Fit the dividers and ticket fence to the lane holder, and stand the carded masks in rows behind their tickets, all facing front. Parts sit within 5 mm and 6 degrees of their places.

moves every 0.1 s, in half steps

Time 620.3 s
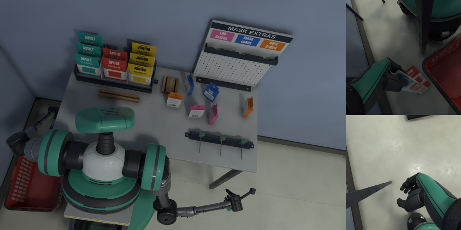C565 R624874305482575564555562443024t515527624i520567626m504566626r487567622l473569609e538851277 L382939403461592490408463514000t515460624i521446625m505448625r487451621l472448610e359839350

L539494484500516496500
L536492482499516494500
L534492483499514494500
L534494483499514494500
L536494486499512494500
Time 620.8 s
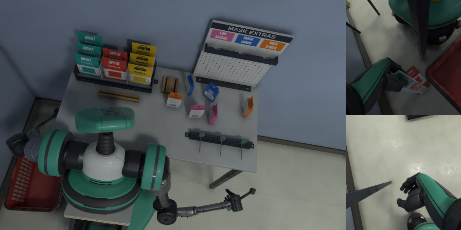C565 R624874305482575564555562443024t515527624i520567626m504566626r487567622l473569609e538851277 L391938398465594495409468527000t515460624i521446625m505448625r487451621l472448610e359839349

L535492489499506494500
L521494493500502496500
hold
hold
hold
L512498492501500497500
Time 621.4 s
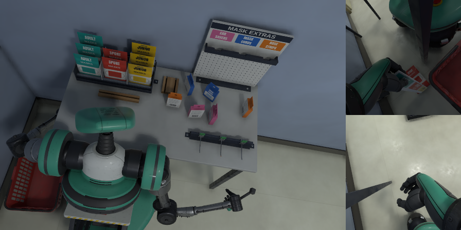C565 R624874305482575564555562443024t515527624i520567626m504566626r487567622l473569609e538851277 L395937397468594496409470529000t515460624i521446625m505448625r487451621l472448610e359839349

L524494485504500494500
L536492486503500492500
L543492491500500491500
L548494493498500492500
L548494493498500492500
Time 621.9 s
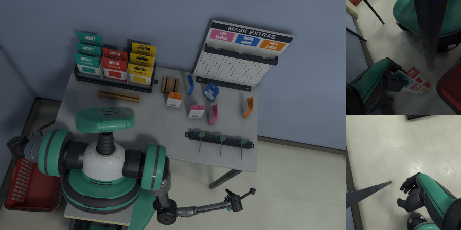C565 R624874305482575564555562443024t515527624i520567626m504566626r487567622l473569609e538851277 L405936395474596496407476528000t515460624i521446625m505448625r487451621l472448610e360841347

L546494494500500491500
L548494493500500491500
L548494493498500492500
L546494494498500492500
L545494495500500491500
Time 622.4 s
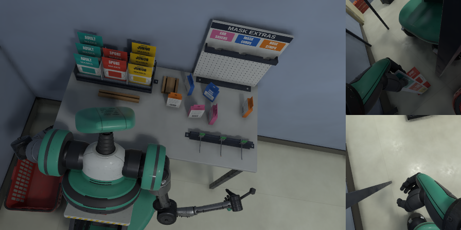C565 R624874305482575564555562443024t515527624i520567626m504566626r487567622l473569609e538851277 L418935393481598495406483529000t515460624i521446625m505448625r487451621l472448610e363844347

L538496496501500493500
L523498497500500496500
hold
hold
L500498500
R497502499t500497500i501502500m500503500r500503500l500503500 L500494500
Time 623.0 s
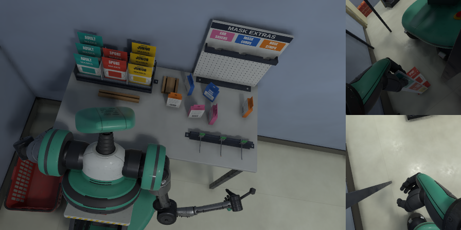C565 R624874305482575564555562443024t515527624i520567626m504566626r487567622l473569609e538851277 L424934392485599495405487529000t515460624i521446625m505448625r487451621l472448610e365845347

R481520503503496505500t500496500i501503500m500504500r500504500l500504500 L495478503
R460540505505490511500i500503500 L488460504499500498500
R439558509506486517500 L485444506498500492500
R428570512508484520500e455498483 L486440503498500483500
R423576513509484522500e456484467 L489448501496500475500
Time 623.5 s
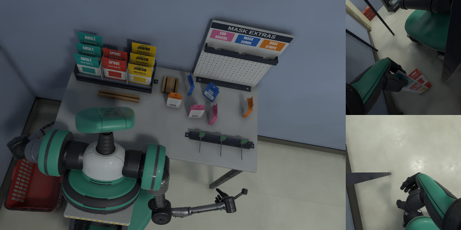C565 R611885307468569565552570452032t515523624i521570626m504570626r487571622l473572609e530852276 L421923393491599494404493528000t515460624i521446625m505448625r487451621l472448610e359840346

R421576512510482524500e462482470 L493458499496500471500
R420570519510482524500e470484477 L495464498495500469500
R419566526510482524500e477484478 L496466497495500469500
R415562532508480525500e485482476 L496466497495500469500
R416554541511480526500e493480479 L495466498495500469500
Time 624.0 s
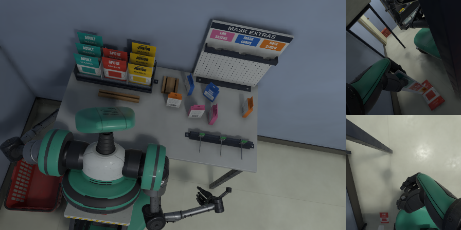C565 R588904313443553563541585467032t515523624i521570626m504570626r487571622l473572609e523847269 L421913393519598491406521528000t515460624i521446625m505448625r487451621l472448610e354837342

R415546548511480526500e506478477 L495466498495500469500t499469484i498519491r502505498e496496493
R416540555511480526500e520474474 L496466497495500469500e497498495
R418532563510480524500e533476476 L496468497495500469500
R419524569510480524500e544480484 L496468497495500469500m500506496r500504498
R419514575510482524500e553484493 L498468496495500469500
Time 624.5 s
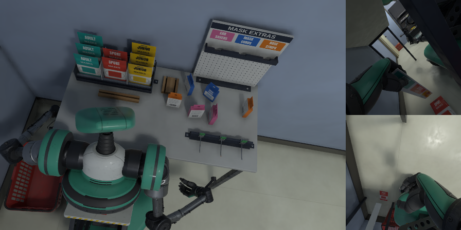C565 R564913328422530555524595482032t515523624i521570626m504570626r487571622l473572609e529842264 L421904392547587488417548526000t516459624i522446625m505447625r489450622l472448610e354836340

R421508579510482524500e549498508 L498468496495502469500
R425504581510482524500e534518527 L496468497495502469500t498471485r501506497
R426502583510482524500 L497470499494500467500
R425500586510482524500 L498468496494500467500
R424500584509480522500 L498470496497500468500
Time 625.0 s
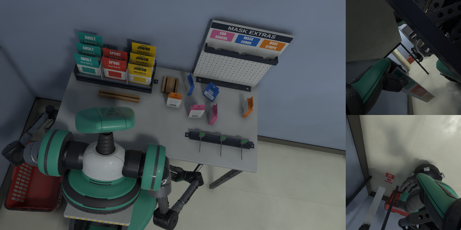C565 R542914349409506542503600493032t515523624i521570626m504570626r487571622l473572609e536847271 L421894392571569484435572524000t516459624i522445625m505447625r488450622l472448610e357840339

R424500584509480522500 L499468498497500468500
R424500584510482524500 L499468498495500469500
R424500584510484524500 L499470498495500469500
R421500583509482522500 L498470496495502469500
R421500583509482522500 L500472496497502472500
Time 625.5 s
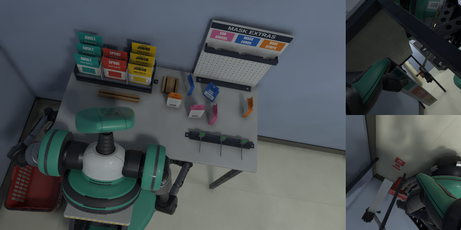C565 R521913371405482525481598501032t515523624i521570626m504570626r487571622l473572609e538858290 L421885391587545483458588521000t516459624i522445625m505447625r488450622l472448610e362845338

R422500581509482522500 L501478497497500477500
R435500570507484519500e502522578 L502488499497500486500
R449498553507488514500e509512561
R474500529 L500498500
hold
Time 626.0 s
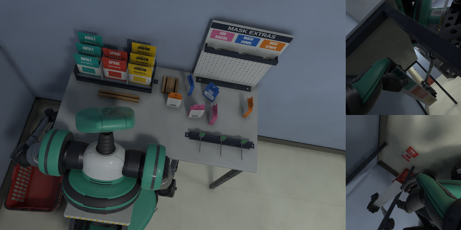C565 R506912387407466511466594504032t515523624i521570626m504570626r487571622l473572609e538863308 L422882391592535482468593520000t516459624i522445625m505447625r488450622l472448610e363847338

R500500500
R500500500500500500500
hold
hold
R488510495500500504500 L501490488e487490493
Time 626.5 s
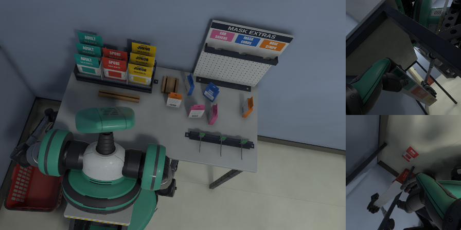C565 R505912387407466511466594504032t515523624i521570626m504570626r487571622l473572609e538863308 L421882391592536482468593520000t516459624i522445625m505447625r488450622l472448610e363847338

R477524490500500509500 L500484478
R470530486501500511500e492504515 L499480471
R470532486504500512500e502502517 L500478469
R472534485504500512500e505500522 L501478470
R471532488501500511500e500502527 L501482475
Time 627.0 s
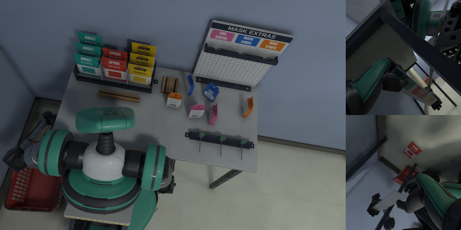C565 R498920383411456510456590506032t515523624i521570626m504570626r487571622l473572609e537863313 L422877384592536482468592520000t516459624i522445625m505447625r488450622l472448610e358842332

R466518491500500509500e493502517 L500488487
R461504495501500506500 L499496494
R462488500e491500487
R463478503e502500477
R464474505e501498475
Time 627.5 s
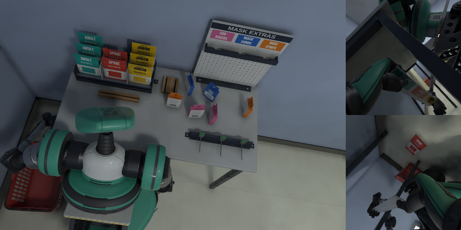C565 R489920382413451510452587506032t515523624i521570626m504570626r487571622l473572609e535864313 L422875382592536482468593520000t516459624i522445625m505447625r488450622l472448610e356840330

R464474505e502498479
R463474503e506496481
R463474503t500502500i500498500m500498500r500498500l499498500e502498483
R464474505t500506499i500497499m500498499e496500484 Lt498472486i497521489m500506497r501507497
R464474505t500502500i500497500m500497500r500498500
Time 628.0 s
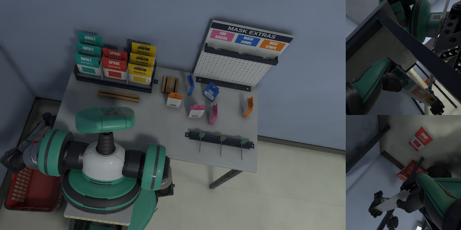C565 R479913384413452510452588506028t515526624i521568625m504569625r487569622l472571609e535863308 L422875382592536482468593520000t516459624i522445625m504447625r488450622l472448610e356840330

R466474504t500502500i500498500m500498500r500497500l500497500
R469476505t501513497i500493499m501496499r500497500
R481486503t500500501i500499500m500499500
Rt501509498i500494499m500496499
Rt499495502i500502501m500500501
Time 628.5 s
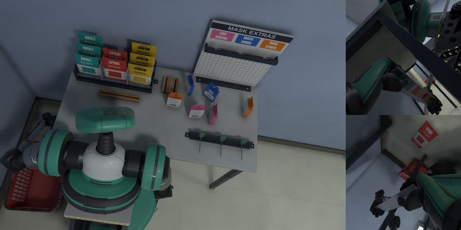C565 R472908384413452510452588506017t515532624i521563625m504565625r487566622l472568609e533863306 L422875382592536482468593520000t516459624i521445625m504447625r488450622l472448610e356840330

hold
Rt499498501i500499500m500498500r500497500l500497500
Rt500503499m500498499r500495500l500495500
R500498500t501513496i500493498m500496498r500493500l500493500
Rt500504500i500496500m500496500r500496500l500497500
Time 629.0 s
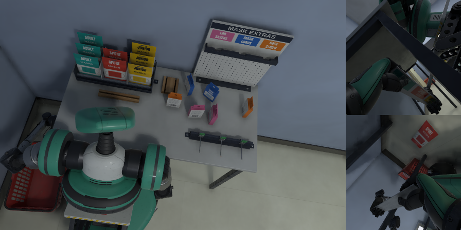C565 R473908384413452510452587506011t515535623i521560625m504562624r487561622l472563609e533863306 L422875382592536482468593520000t516459624i521445625m504447625r488450622l472448610e356840330

Rr500496500l500496500
Rt500498502i500498501m500497501
Rt500502500i500499500m500499500
Rt502515494i500492497m500496498
Rt500503499i500499500m500499500
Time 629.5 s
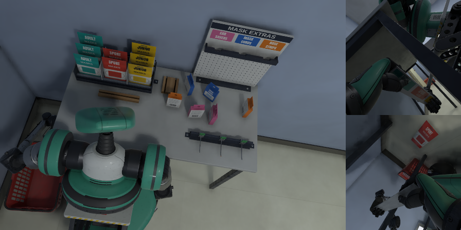C565 R473908384413452510452588506002t516540623i521556625m504557625r487557622l472559609e533863306 L422875382592536482468593520000t516459624i521445625m504447625r488450622l472448610e356840330

Rt501509497i500494498m500497499r500496500l500495500
Rt502517493i499489496m500495498
Rt502521491i499488495
Rt502523489i499487494m501495497r501495498
Rt503525487i499485493m501494497r501494497
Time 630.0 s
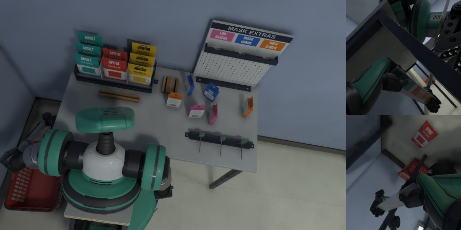C565 R473908384413452510452588506000t516542623i520555625m504555624r487555622l472555609e533863306 L422875382592536482468593520000t516459624i521445625m504448625r488451621l472448610e356840330

Rt503526487i500483493l501498500
hold
Rr501496498
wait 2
Lt498485494i499512495m500502499r500503499
Lt501500500i500501500m500501500r500501500
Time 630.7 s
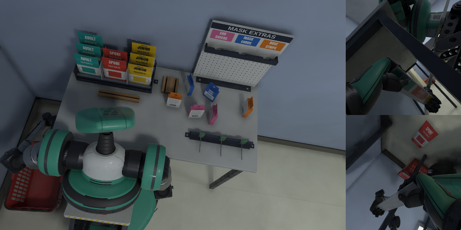C565 R472908384413452510452587506000t518541623i526554625m505554623r488553621l473554609e533863306 L422875382592536482468593520000t516459624i521444625m504447625r488451621l472448610e356840330

Rt500527486i494483492m500495498r500497499 Lt500501500i500499500m500499500r500499500l500499500
Lt500501500i500498500m500498500r500498500l500498500
Lt499501500i500498500m500497500r500497500l500497500
Ri493482491l501499499 Lt499502500i500498500m500497500r500497500l500496500
Lt499507500i500495500m500493500r500493499l500490500
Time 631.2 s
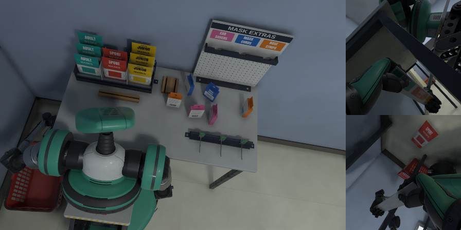C565 R473908384413452510452588506000t518541623i526554625m504554624r488554622l473554609e533863306 L422875382592535482468593520005t516463625i521441626m504444625r488448622l472445610e356840330

Lt499508499i500496499r500493499
Lt499507499r500491500
Li500499500l500497500
Lt499507500i500495501m500494501r500492501l500494500
Ri494481490r501496498l501500500 Lt499509500i500493500m500492500r500492500l500492500
